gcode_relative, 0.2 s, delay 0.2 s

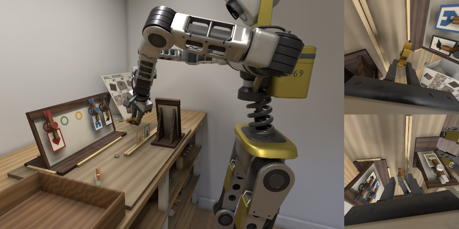R 471 -221 222, 0 35 -94, -100 7 3, 34. L 484 -118 126, 26 -42 -87, 72 -52 46, 24. Base. Camera 277 785 406, 5 -96 -27, -100 -6 2

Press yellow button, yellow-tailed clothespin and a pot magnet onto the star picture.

T1 G91 G1 X-2.5 Y22.6 Z-2.6 A-4.2 B1.2 C-0.4 S34.4
T2 G91 G1 X-7.6 Y16.6 Z9.3 A7.9 B-8.2 C-11.0 S0.0
